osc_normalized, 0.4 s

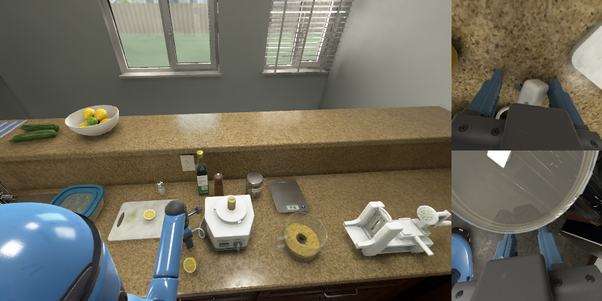R 190 -629 1136, 11 -42 -90, -29 -88 38, 33. L 424 377 933, 5 -3 -100, 57 82 0, 68. Base. Head 25 38. Camera 109 36 1768, 71 33 -62, 42 -91 0

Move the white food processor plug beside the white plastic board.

[0.000, 0.000, 0.000, 0.000, 0.000, 0.000, 0.97, -0.003, 0.000, 0.111, 0.000, 0.000, 0.000, -0.45, 0.000, 0.000, 0.000, 0.000, 0.000]
